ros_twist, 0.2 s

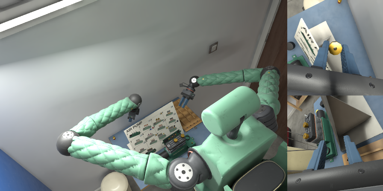R 629 -203 202, -26 80 -54, 87 -5 -49, 35. L 693 197 304, 17 22 -96, 79 -61 0, 25. Base. Camera -205 496 1636, 58 -28 -76, -53 -84 -10

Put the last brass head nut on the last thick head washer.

right_twist: {linear: {x: 0.025, y: -0.020, z: 0.003}, angular: {x: 0.15, y: 0.01, z: 0.16}}
right_gripper: {position: 0.035}
left_twist: {linear: {x: -0.154, y: -0.082, z: 0.006}, angular: {x: 0.00, y: -0.01, z: 1.24}}
left_gripper: {position: 0.020}
cmd_vel: {linear: {x: 0.000, y: 0.000}, angular: {z: 0.00}}
